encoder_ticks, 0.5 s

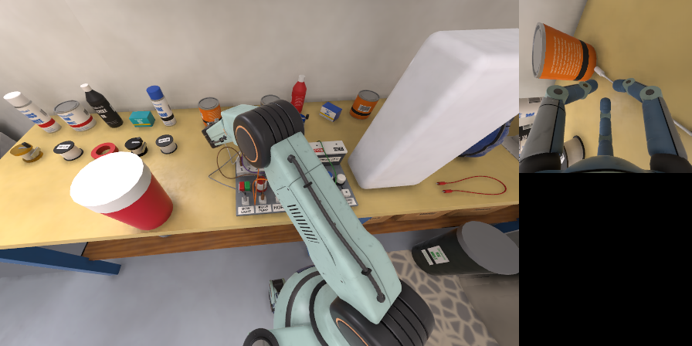R joints -31 53 76 -97 21 -69, 713 344 58, 78 10 -61, -61 -8 -79, 27, tips 0 -22 146, 18 11 147, -18 11 147. Torso joints 317. Base. Head -5 55. Camera 41 204 639, 57 -5 -82, -9 -100 0
1692,2653,2908,944,2282,1261,27,0,-22,146,18,11,147,-18,11,147,317,0,0,2048,1992,2673

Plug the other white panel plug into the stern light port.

1715,2715,2795,1060,2229,1097,28,0,-21,146,20,11,147,-19,11,147,317,0,0,2048,1992,2673
